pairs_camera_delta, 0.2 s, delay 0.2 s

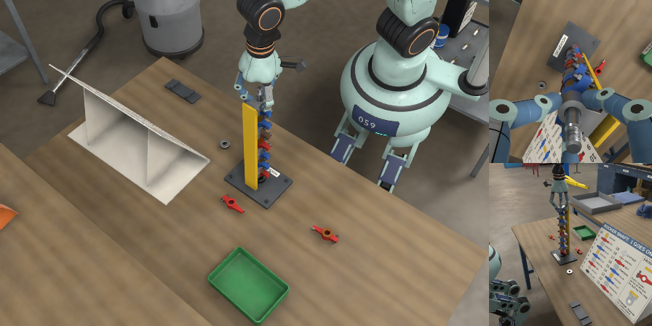R 37 -149 1155, 2 60 80, -64 63 -45, 24, tips 0 -18 145, 19 10 146, -18 10 146. Base. Camera 1171, -2 -59 -80

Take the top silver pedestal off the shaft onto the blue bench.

position x=-1 y=-18 z=-24 rotation rx=+0.0 ry=+0.0 rz=+0.0 grip=-15 thumb thumb_x=+0 thumb_y=+9 thumb_z=-4 index index_x=-14 index_y=-7 index_z=-7 middle middle_x=+14 middle_y=-7 middle_z=-7 | base forward=+0 left=+0 turn_left=+0.0
